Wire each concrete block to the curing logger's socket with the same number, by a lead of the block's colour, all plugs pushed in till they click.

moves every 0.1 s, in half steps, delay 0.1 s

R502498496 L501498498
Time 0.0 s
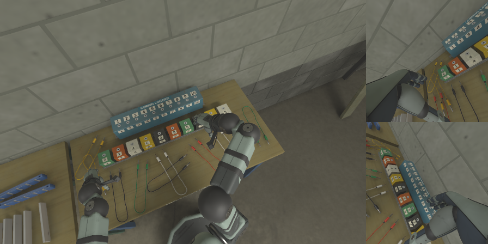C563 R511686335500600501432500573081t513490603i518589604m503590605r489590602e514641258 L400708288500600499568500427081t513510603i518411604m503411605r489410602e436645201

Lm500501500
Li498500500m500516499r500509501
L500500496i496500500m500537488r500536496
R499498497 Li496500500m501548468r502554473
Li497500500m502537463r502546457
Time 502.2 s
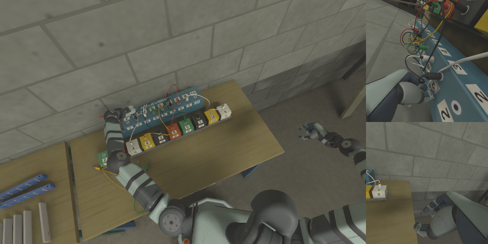C563 R626712340445582517529500596016t512519604i513559605m505536562r492534556e624636253 L407749392475592531423500437000t512463605i514456606m505463554r492466549e426687301

L496504500r500499499
Lr500499499
hold
Lr500499499
L498504499
L501504503
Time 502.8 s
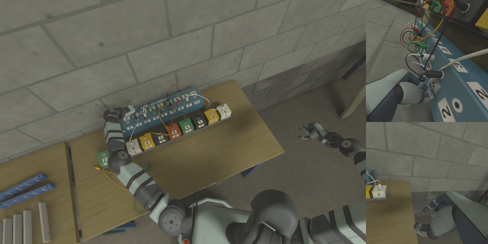C563 R626712340445582517529500596016t512519604i513559605m505536562r492534556e624636253 L406749392475592531423500437000t512463605i514456606m505462553r492464547e426687301

L505502504
L508502506
L512502507
L514502508
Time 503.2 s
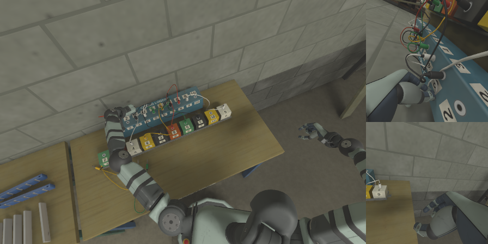C563 R625712340445582517529500596016t512519604i513559605m505536562r492534556e624636253 L408749394475592530423500436000t511463605i514457605m505462553r492464547e427687302

L515502506
L511502505t503482493i503517492
L507502503
L506500500t504488496i502511496m500500502r500501502
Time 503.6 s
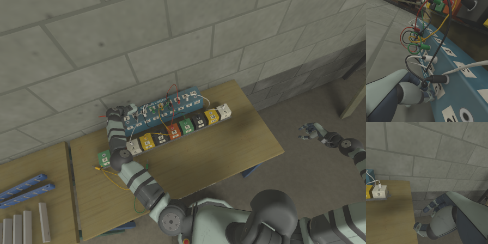C563 R625712340445582517529500596016t512519604i513559605m505536562r492534556e624636253 L409749395475592531423500436000t510464605i515458605m505462553r492464547e427687303

Lt503495498i500504499m500501506r500502505
L503498499t503504499i499495500m500501505r500501506
L501496498t503508499i498490500m500501507r500500506
L501492498t504511499i498487500m500500505r500501504
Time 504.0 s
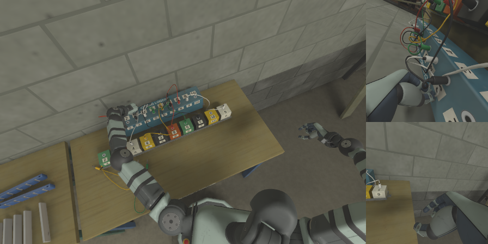C563 R625712340445582517529500596016t512519604i513559605m505536562r492534556e624636253 L410749395475592530423500437000t510467604i514456606m505464559r492465553e428687303

L502486496t504510499i498487498r500501503
L502482496t501504500i499494499
L500480496t500502500i500498500
L491480490t499503501i500497501
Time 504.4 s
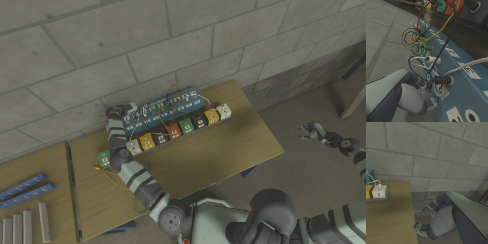C563 R625712340445582517529500596016t512519604i513559605m505536562r492534556e624636253 L410747395475592530423500436008t513475604i513446604m505463562r492466556e427685302

L483478482t500505501i500495501
L478474469
L482468458502500501500t500503500
L494466450508498507500
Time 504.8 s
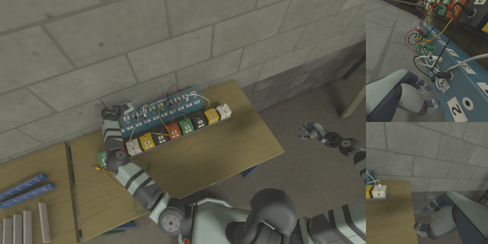C563 R625712340445582517529500596016t512519604i513559605m505536562r492534556e624636253 L406741390475592531423500436014t513479605i513441605m505463562r492466556e424681297

L509468447514496512500
L527474450519496516500
L539478458522496520500e451534413
L551484469524496521500e461560432
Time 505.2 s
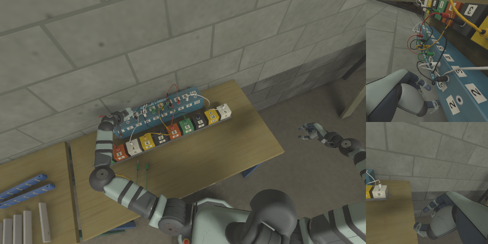C563 R625712340445582517529500596016t512519604i513559605m505536562r492534556e624636253 L409736380464584541425500434015t513480605i513441605m505463562r492466556e413681278

L555488481524498521500e473570454
L546500497520498519500e487550479
L530512510517496516500
L512516513
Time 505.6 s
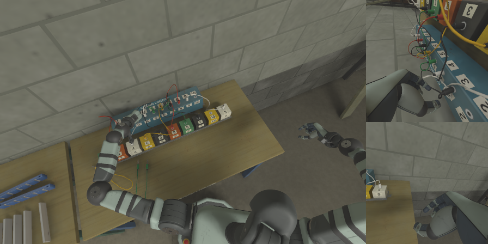C563 R625712340445582517529500596016t512519604i513559605m505536562r492534556e624636253 L418736380452571552426500433015t513480605i513441605m505463562r492466556e409692272

L498512510
L494506504502500501500
hold
hold
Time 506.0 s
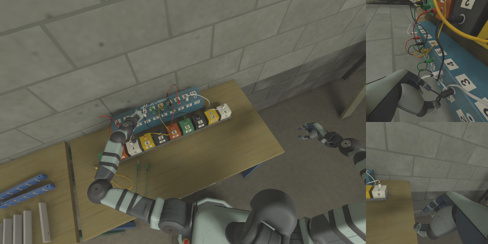C563 R625712340445582517529500596016t512519604i513559605m505536562r492534556e624636253 L418738382451569553426500432015t513480605i513441605m505463562r492466556e410691273

hold
L492512510
L483524521t500497500i500502500
L485520515t500494500i500505500
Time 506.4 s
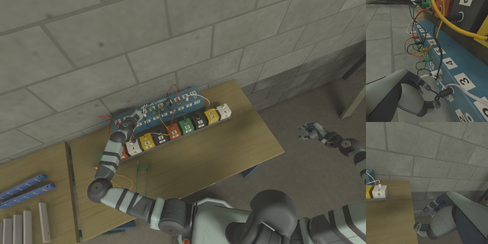C563 R625712340445582517529500596016t512519604i513559605m505536562r492534556e624636253 L415741385451569553426500432014t513479605i513442605m505463562r492466556e411688276

L496508505
Lt500495500i500505500
Lt500496500i500505500
L500498496t499496500i500505500
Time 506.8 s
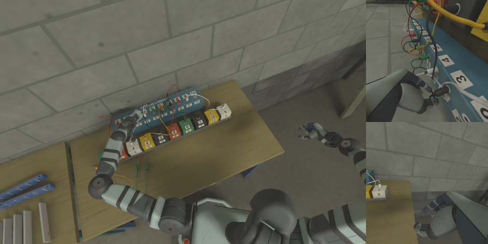C563 R625712340445582517529500596016t512519604i513559605m505536562r492534556e624636253 L415742385451569553426500433005t513473605i513448606m505463562r492466556e411688277

Lt500496500i501506500
Lt500495500i501506500
Lt500495500i501506500
Lt500500499i501506500
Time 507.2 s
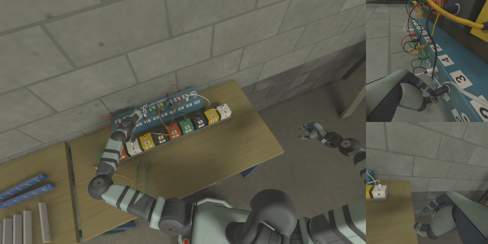C563 R625712340445582517529500596016t512519604i513559605m505536562r492534556e624636253 L415742385451569553426500432000t513469605i514454606m505463562r492466556e411688276

L502500496t500497499i500503499
L502508496t501489497i502511496m500500498r500500498
L498516495t501487497i501511496m500500497
L497522492t502486496i502511496r500500497
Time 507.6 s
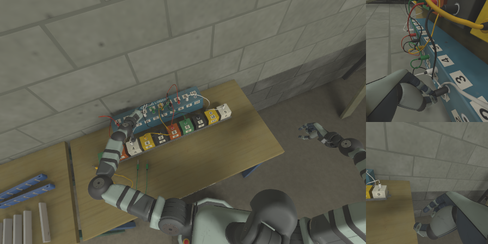C563 R625712340445582517529500596016t512519604i513559605m505536562r492534556e624636253 L415743385451569554426501433000t511469605i514458605m505463561r492466554e411688277

L494530489t503482494i503514494m500500497
L492538488t503480493i503516493m500500497r500500498
L492540488t504479492i504519491r500500498
L491544485t505478491i504521490m500500497r500500498
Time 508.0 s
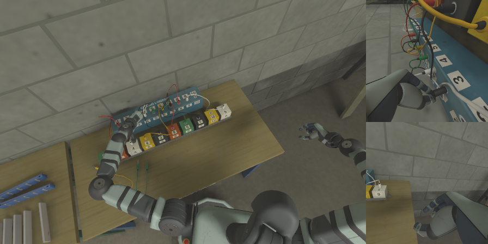C563 R626712340445582517529500596016t512519604i513559605m505536562r492534556e624636254 L415744385451567556426502433000t510466604i514456606m505463557r492466552e411689276

L491548485t506477490i505524488r500500498
L491550485m500500498r500500498
L492548488m500500498r500500498
L496536490m500500498r500499498
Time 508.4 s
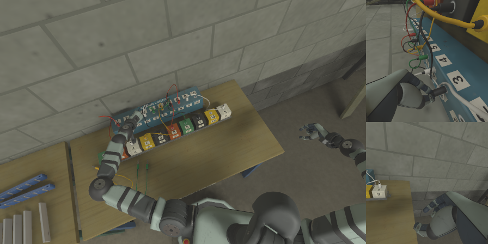C563 R626712340445582517529500596016t512519604i513559605m505536562r492534556e624636254 L415744385451566557426503433000t509465604i514456606m505463555r492466550e411689276

L499520493
L502506496
L502496496m500499499r500499499
L504494495
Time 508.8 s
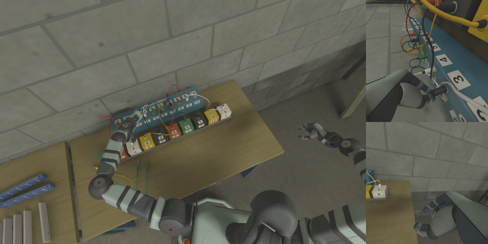C563 R625712341445582517529500596016t512519604i513559605m505536562r492534556e624636254 L415744385451569554426500432000t511465604i514457605m505463553r492465548e411688277

hold
L505494493
hold
Lt504479491i504521489r500499499
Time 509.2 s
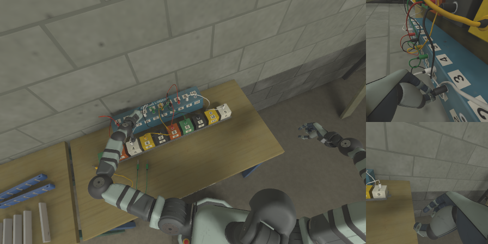C563 R625712340445582517529500596016t512519604i513559605m505536562r492534556e624636253 L415743385451569553426500432000t511464604i514458605m505462553r492464547e411687277

Lt503487495i503513494m500500502r500500501
Lt502503499i500497499m500500505r500501504
Lt502514500i499485500m500501509r500502507
Lt501516500i498483500m500501507r500500506
Lt501516500i499483500r500501505
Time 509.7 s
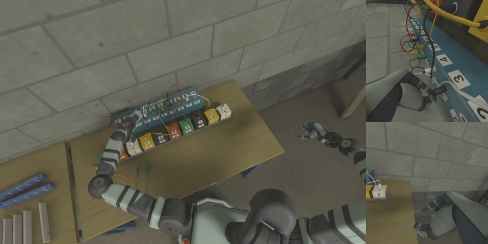C563 R625712340445582517529500596016t512519604i513559605m505536562r492534556e624636253 L415743385451569553426500433006t513474604i513447605m505463561r492466553e411687277

L502494494t500508500i499493500m500500502
L509476484t500502500i500499500
L517452470e486534471
L527426455
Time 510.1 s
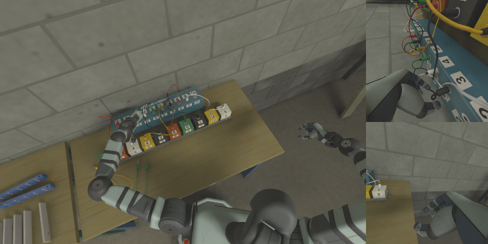C563 R625712340445582517529500596016t512519604i513559605m505536562r492534556e624636253 L417738382451569553426500432017t513481604i513440605m505463562r492467556e410691273

L530416443
Re500502504 L537410437t500499500e494524478
L537414435
L544416429
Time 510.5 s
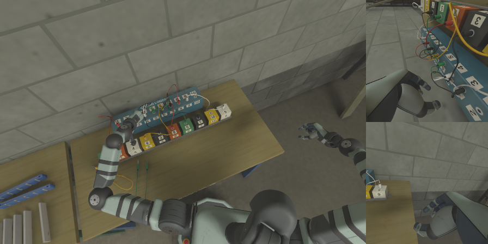C563 R625712340445582517529500596016t512519604i513559605m505536562r492534556e624636253 L425719369451569554426500433016t513480604i513441605m505463562r492467556e408698267

L545422432
L539454451
L530484473
L514508503
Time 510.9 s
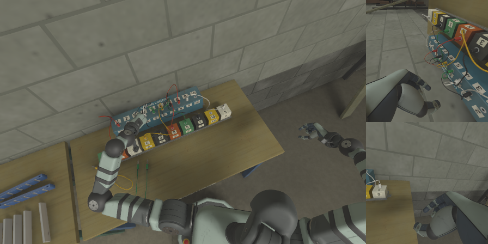C563 R625712340445582517529500596016t512519604i513559605m505536562r492534556e624636253 L432711360451569553426500432016t513480604i513441605m505463562r492467556e408698267

L498518521
L493514517
hold
hold
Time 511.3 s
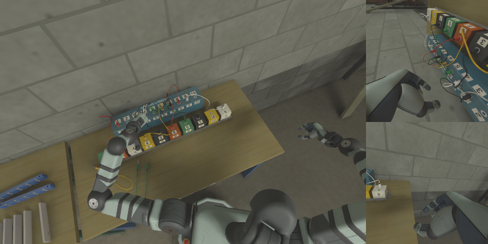C563 R625712340445582517529500596016t512519604i513559605m505536562r492534556e624636253 L431714364451569553426500432016t513480604i513441605m505463562r492467556e408697267

L502498496
hold
hold
L503500499
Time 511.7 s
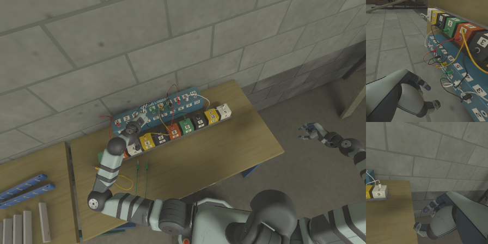C563 R625712340445582517529500596016t512519604i513559605m505536562r492534556e624636253 L431713364451569553426500433016t513480604i513441605m505463562r492467556e408697267

L503500499
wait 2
B500500501
B500501507
B499503520
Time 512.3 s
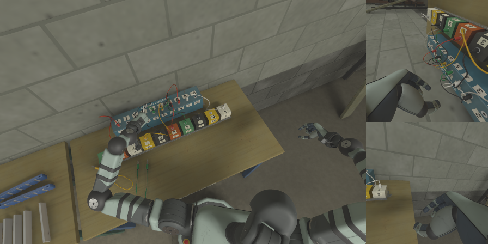C563 R625712340445582517529500596016t512519604i513559605m505536562r492534556e624636254 L431714363451569553426500432016t513480604i513441605m505463562r492467556e407697266

B499505535
B498507549
B498509560
B497511569
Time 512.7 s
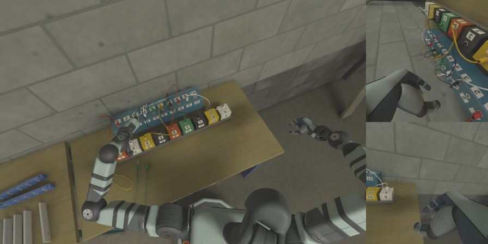C563 R610712350444582510518500598016t512519604i513559605m505536562r492534556e616636266 L414714351445569547434500425015t513480604i513441605m505463562r492467556e400697250

B497511573
B497511574
B497511575
B498510569
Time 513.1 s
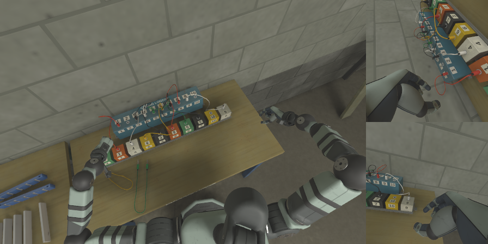C563 R576712363443582498496500600016t512519604i513559605m505536562r492534556e601636283 L385714323437569535452500412015t513480604i513441605m505463562r492467556e394697220

B498509563
B498508554
B498506541
B499504527
